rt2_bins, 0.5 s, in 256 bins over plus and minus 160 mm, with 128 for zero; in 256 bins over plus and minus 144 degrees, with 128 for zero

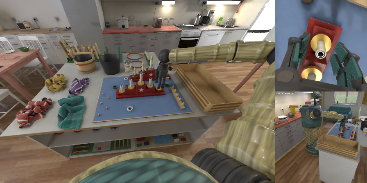R 650 -409 96, 0 0 -100, -97 23 0, 58. Base. Head -20 43. Camera 128 -30 592, 69 -25 -68, -34 -94 0

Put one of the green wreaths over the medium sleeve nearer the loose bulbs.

0 137 101 164 128 128 113 123 128 128 128 128 128
